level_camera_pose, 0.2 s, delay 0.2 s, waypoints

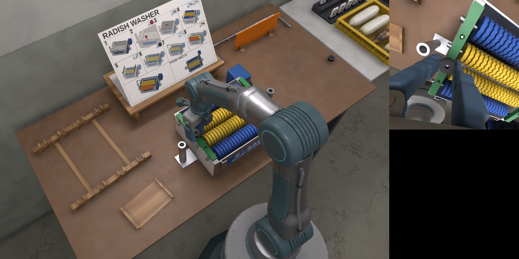R 17 1021 611, -1 100 0, 69 1 72, 29. Base. Camera 1172, 0 86 52, 100 0 0
R504755403499600500569501572029 B500500500

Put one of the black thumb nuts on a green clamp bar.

R504755403499600500569501572026
